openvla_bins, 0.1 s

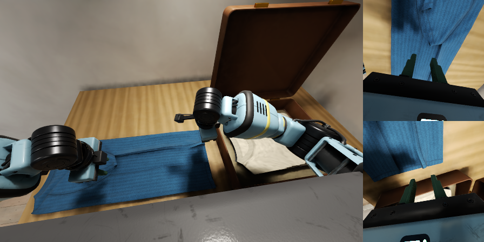R 90 52 546, 11 45 89, -15 -88 46, 36. L -261 151 467, -3 47 88, -14 -88 46, 35. Base. Head -8 52. Camera 1355, 0 -61 -79

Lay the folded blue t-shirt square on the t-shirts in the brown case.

123 129 128 128 128 128 84 128 128 128 128 128 128 81 129 122 128 128 128
